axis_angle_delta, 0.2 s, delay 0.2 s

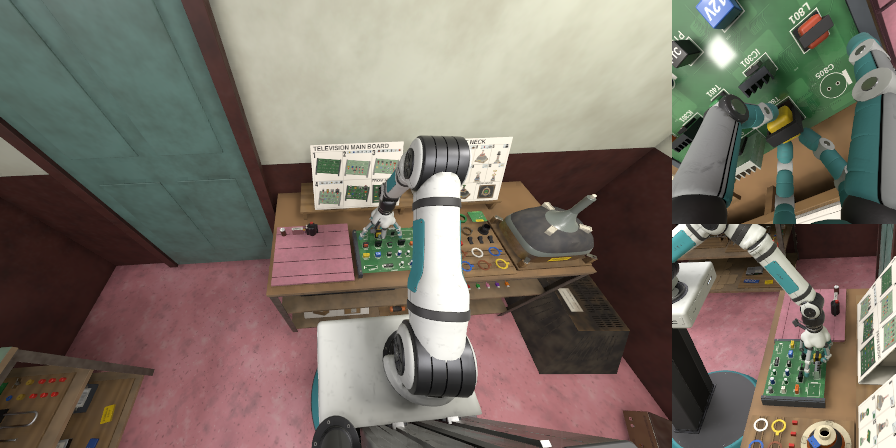R 600 -65 68, 0 0 -100, 100 -3 0, 32, tips 0 -23 146, 89 -29 145, 13 21 146, -13 21 147, -90 -29 145. Base. Camera 18 181 909, 61 -5 -79, -8 -100 0

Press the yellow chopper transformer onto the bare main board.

position: 0.0 0.8 2.6; rotation: 0.13 -0.13 0.98 0.2; gripper: 3.9; thumb: 0.0 -0.3 0.0; index: 0.1 0.0 0.0; middle: 0.3 0.2 0.0; ring: -0.2 0.2 -0.1; little: 0.0 0.0 0.0
base: 0.0 0.0 0.0
